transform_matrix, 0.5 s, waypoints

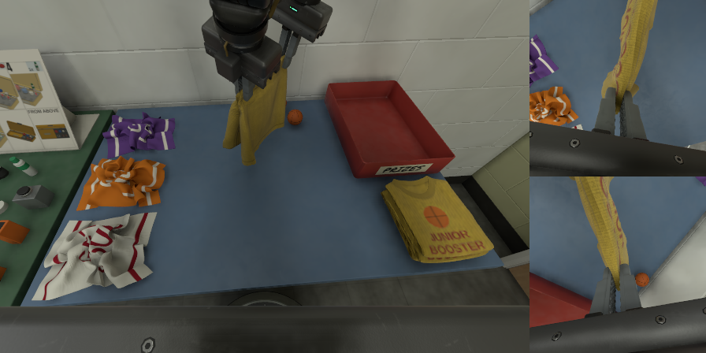R 619 -42 1116, 12 21 -97, 55 80 24, 7. L 498 40 1117, 35 6 -93, -52 -82 -25, 8. Base. Head 0 54. Camera 123 1 1358, 58 0 -81, 0 -100 0
right matrix: -0.829 0.547 0.121 0.619 0.560 0.803 0.206 -0.042 0.016 0.238 -0.971 1.116; gripper: 0.007
left matrix: 0.780 -0.515 0.354 0.498 -0.570 -0.819 0.065 0.040 0.257 -0.252 -0.933 1.117; gripper: 0.008
base: 0.000 0.000 0.000
head: -0.001 0.949

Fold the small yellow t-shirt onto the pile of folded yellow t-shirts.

right matrix: -0.828 0.548 0.121 0.619 0.561 0.802 0.208 -0.044 0.017 0.240 -0.971 1.116; gripper: 0.005
left matrix: 0.780 -0.516 0.355 0.497 -0.571 -0.818 0.066 0.038 0.256 -0.254 -0.933 1.116; gripper: 0.005
base: 0.000 0.000 -0.238
head: -0.002 0.949
